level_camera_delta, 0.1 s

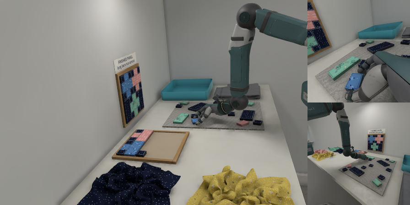R 161 496 1206, -80 60 -1, -1 0 100, 38, tips 15 11 125, 15 83 126, 6 44 74. Base. Camera 518, -3 30 95, 99 10 0

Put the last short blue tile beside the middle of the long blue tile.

R500497500500500500499t500501500i500500500m500500500 B500500500
